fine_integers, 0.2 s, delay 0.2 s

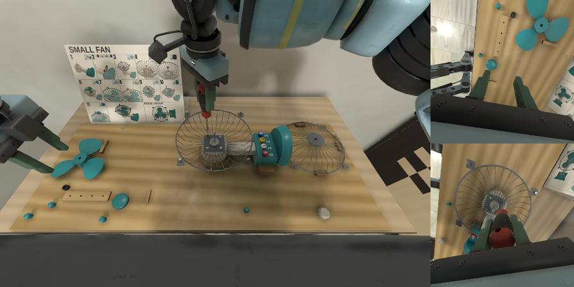R 518 26 255, 0 2 -100, 82 57 1, 32. L 369 352 227, -1 0 -100, 100 -1 -1, 46. Base. Head 0 55. Camera 201 0 515, 58 0 -82, 0 -100 0
51762,2591,25511,-14482,-27831,-234,3247,36938,35241,22664,-22255,-22107,46,4575,0,0,0,12,9543

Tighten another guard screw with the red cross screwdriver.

51708,2488,26069,-8228,-30198,-151,0,36977,35248,22659,-22254,-22108,49,4575,2,-3,0,12,9541
